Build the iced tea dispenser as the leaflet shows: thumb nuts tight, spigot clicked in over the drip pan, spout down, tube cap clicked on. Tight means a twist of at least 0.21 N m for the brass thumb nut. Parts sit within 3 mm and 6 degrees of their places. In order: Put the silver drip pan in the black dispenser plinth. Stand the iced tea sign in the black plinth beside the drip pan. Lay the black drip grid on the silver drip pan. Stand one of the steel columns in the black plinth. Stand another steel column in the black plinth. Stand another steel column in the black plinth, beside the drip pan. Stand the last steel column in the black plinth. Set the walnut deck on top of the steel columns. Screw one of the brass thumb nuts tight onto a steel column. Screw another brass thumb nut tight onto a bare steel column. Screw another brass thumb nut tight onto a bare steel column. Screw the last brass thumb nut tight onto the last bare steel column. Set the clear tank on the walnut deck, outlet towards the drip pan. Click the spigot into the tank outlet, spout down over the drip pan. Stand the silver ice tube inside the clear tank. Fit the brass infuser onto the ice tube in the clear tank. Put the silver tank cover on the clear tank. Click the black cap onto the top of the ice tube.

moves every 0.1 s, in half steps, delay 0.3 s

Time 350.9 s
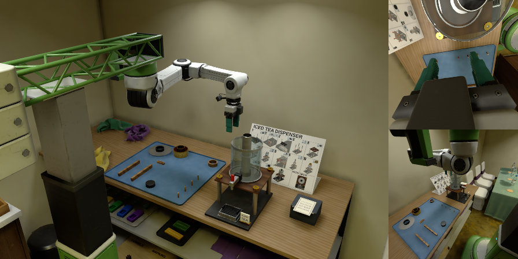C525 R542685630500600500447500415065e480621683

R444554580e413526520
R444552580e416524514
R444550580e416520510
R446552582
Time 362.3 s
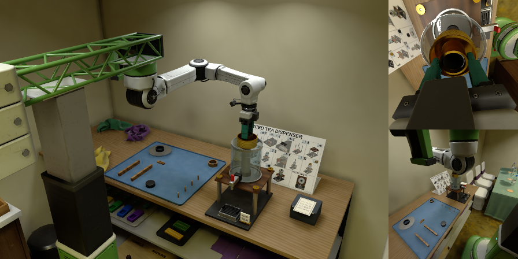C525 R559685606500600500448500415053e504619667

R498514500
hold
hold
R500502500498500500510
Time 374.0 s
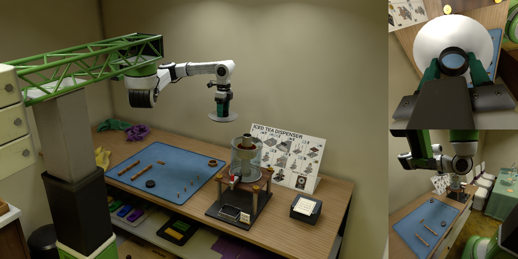C525 R535673646500600500447500415056e466627689

R556500402
R554504408
R546508419e571496446
R533508442
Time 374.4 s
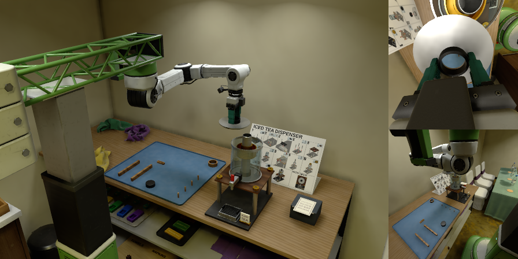C525 R547673625500600500447500415056e487626680

R520508466
R508508485
R505504493
R502500496
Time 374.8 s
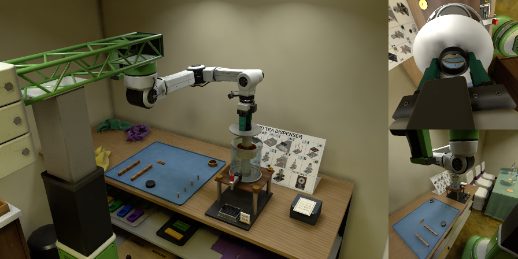C525 R557675609500600500447500415056e502626669

hold
hold
hold
hold
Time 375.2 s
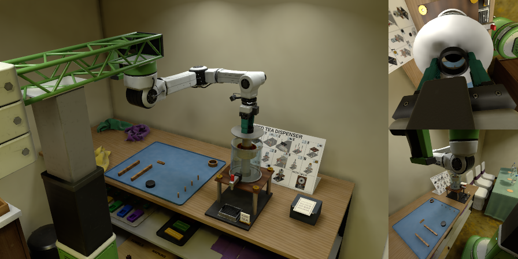C525 R558676606500600500447500415056e504627667

R500504498
R500510498
R498516498
R498518500
R500514500
hold
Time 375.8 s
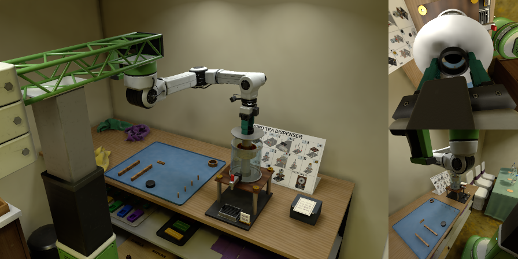C525 R559678606500600500447500415056e504627667

hold
hold
R498514500
R498528500
R500538500
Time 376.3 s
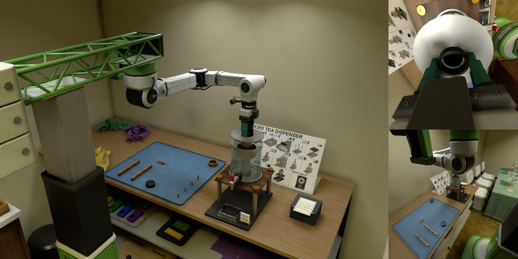C525 R558680606500600500447500415056e504629667

R500538500
R500532500e498510502
R498520500e500504500
R498508500
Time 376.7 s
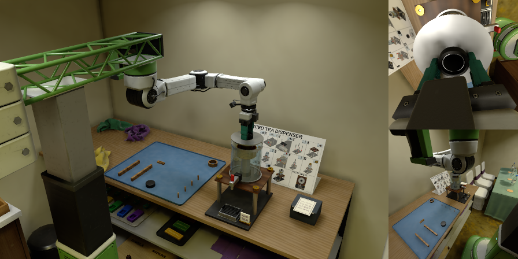C525 R558685606500600500447500415056e503632667

hold
R500500498
hold
hold
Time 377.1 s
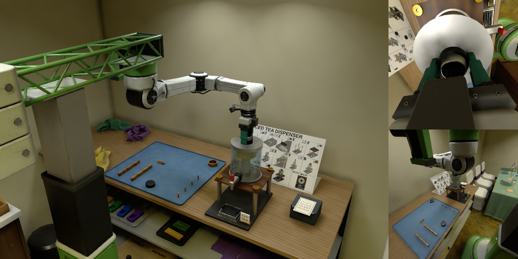C525 R558690606500600500447500415056e503634668

hold
R500502500500500500514
hold
hold
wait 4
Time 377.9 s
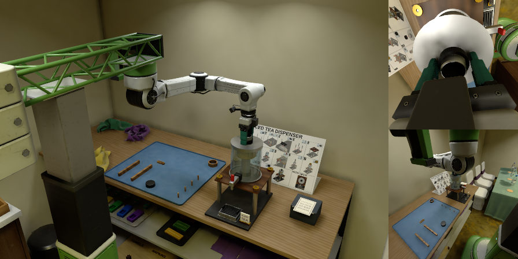C525 R558691606500600500447500415068e503634667

hold
R500476500
R496452500500500500497
R481432504
R462432512
R435466520e457482537
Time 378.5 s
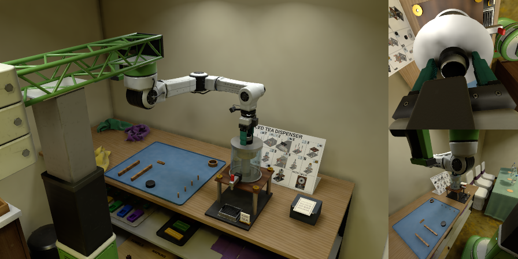C525 R558689606500600500447500415070e503634667

R412512526e440508547
R402544528e432528548
R404554527e428536546
R406558527e427538539
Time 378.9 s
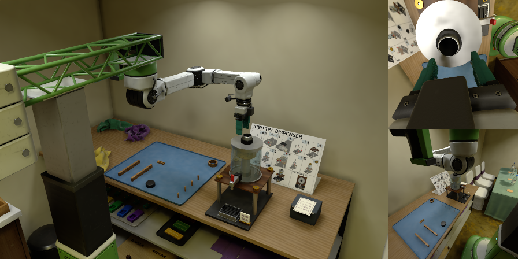C525 R548678609501600500447501415067e495629674

R408560527e421536539
R408560527
R408560527
R408560525
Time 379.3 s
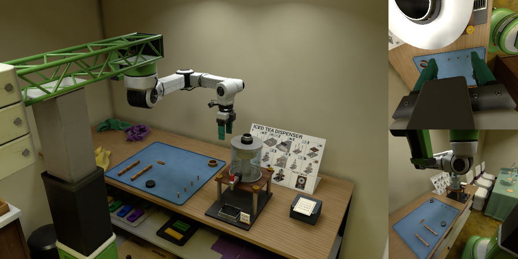C525 R531688614501600500447501415067e484635681

R408560525
R408558527
R408558527e392518513
R408560525e388512507
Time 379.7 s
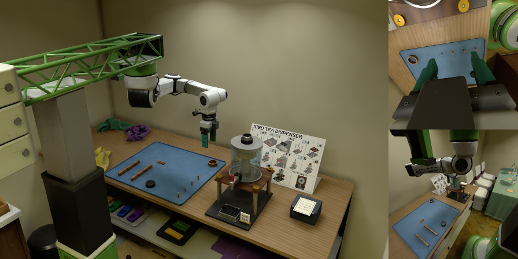C525 R512701619501600500447500415067e465643687

R408560527e383506500
R408558527
R408558527
R408560527
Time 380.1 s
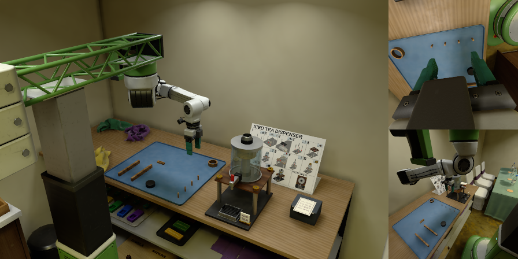C525 R490715625501600500447500415067e436648690

R408560527
R408558527
R408558527
R410560527e399480453
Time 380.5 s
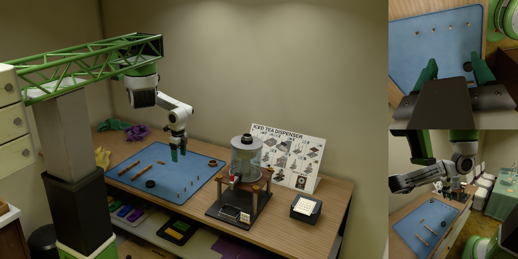C525 R471728631501600500447500415067e410646685

R410562527e386502428
R414566526e389508422
R419572522e419508434
R433576518e441522440
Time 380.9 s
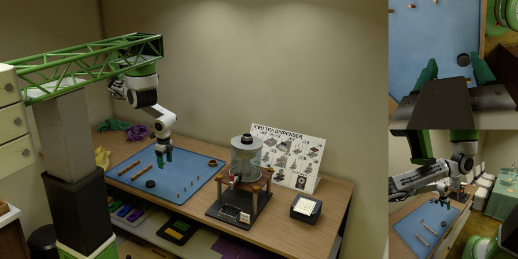C525 R454739635500600500447500415067e394642678

R450572514e444544429
R471556509e454548434
R485536504e474538452
R496520502e489524474
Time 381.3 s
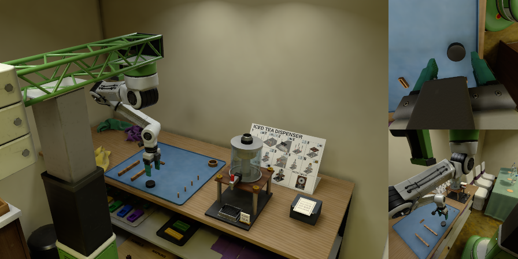C525 R438754640500600500447500415067e376645664

R498510502e496514485
R500506500e495512487
Re494510485
hold
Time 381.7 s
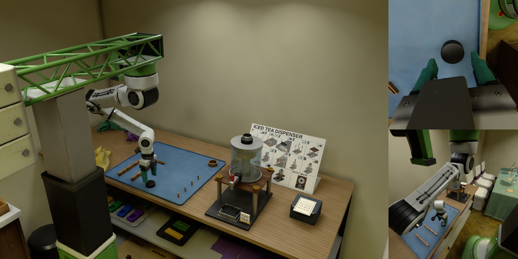C525 R434763641500600500447500415067e369653653

hold
hold
R500522502
R502542502e504538482
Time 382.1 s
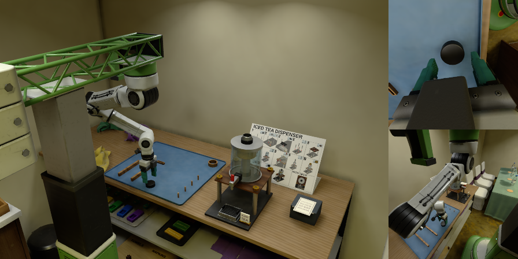C525 R434764641500600500447500415067e368654651

R502548502e498548468
R500540500e496544463
R500524500e499526478
R500508500
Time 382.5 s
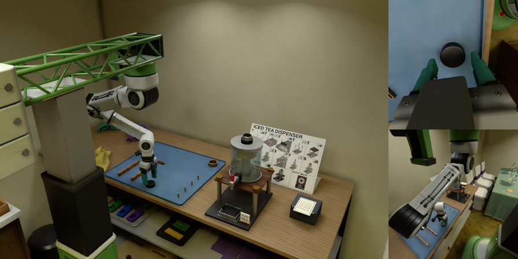C525 R434768642500600500447500415067e369658650

hold
R500500500500498500460
R500500500500498500460
R500498500500500500460
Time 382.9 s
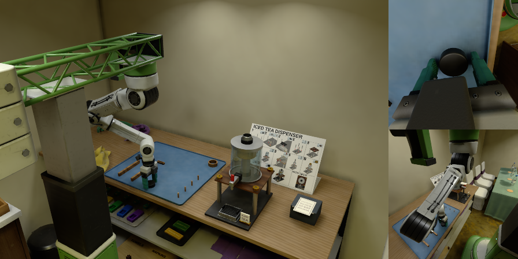C525 R434774642500600500447500415067e368664645

hold
R500500500500500500460
R500500500500500500460
R500500500500500502490
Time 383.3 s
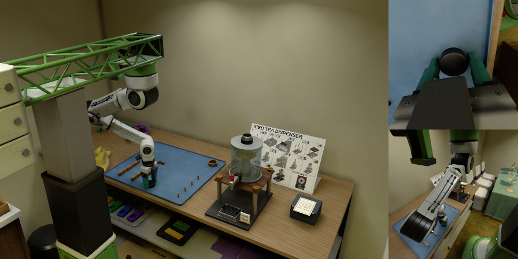C525 R434773642500600500447500415055e368664645

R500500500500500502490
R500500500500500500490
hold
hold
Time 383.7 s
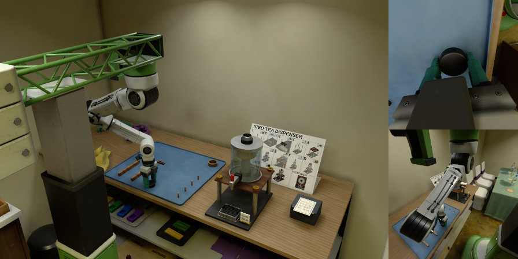C525 R434773642499600500447500415052e368664645

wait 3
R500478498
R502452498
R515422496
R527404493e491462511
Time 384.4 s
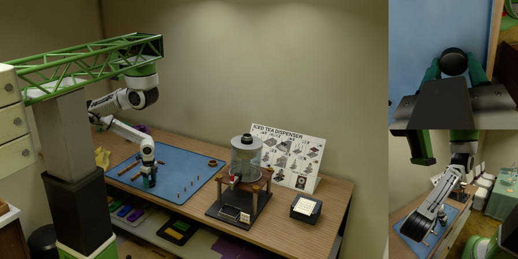C525 R434773642500600500447500415052e368663645

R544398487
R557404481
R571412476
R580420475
